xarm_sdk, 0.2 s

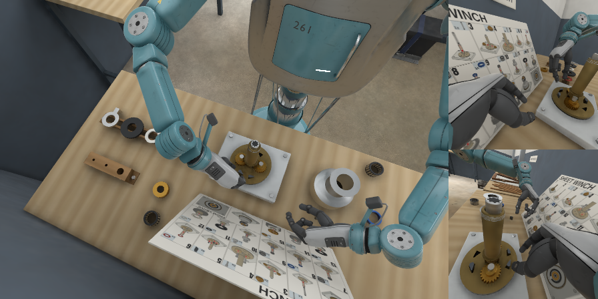R 482 -75 99, -36 20 -91, 52 85 -2, 13, tips 15 27 124, 16 67 125, 6 44 74. L 521 113 95, -45 -56 -70, -80 60 2, 14, tips 15 -26 124, 15 -67 126, 7 -44 74. Base. Camera 643 -20 725, -32 -17 -93, -39 92 -4
right.set_servo_cartesian([481.7, -74.8, 98.6, -178.9, -24.4, 148.2])
right.set_gripper_position(119)
right.move_thumb(15.1, 26.7, 124.3)
right.move_index(15.6, 66.8, 125.4)
right.move_middle(5.9, 43.6, 73.8)
left.set_servo_cartesian([520.8, 112.7, 95.4, 178.3, -45.9, -126.0])
left.set_gripper_position(125)
left.move_thumb(14.9, -26.5, 124.4)
left.move_index(15.4, -67.5, 125.8)
left.move_middle(6.6, -43.7, 73.8)
base.move(0.0, 0.0, 0.0)

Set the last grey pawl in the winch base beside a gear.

right.set_servo_cartesian([482.4, -93.3, 120.3, -176.1, -29.5, 136.4])
right.set_gripper_position(121)
right.move_thumb(14.8, 27.3, 124.3)
right.move_index(15.4, 66.5, 125.4)
right.move_middle(5.7, 43.6, 73.9)
left.set_servo_cartesian([520.6, 112.4, 95.6, 178.3, -45.9, -126.0])
left.set_gripper_position(129)
left.move_thumb(15.1, -26.7, 124.4)
left.move_index(15.2, -67.6, 125.8)
left.move_middle(6.6, -43.8, 74.0)
base.move(-0.1, -0.1, 0.0)
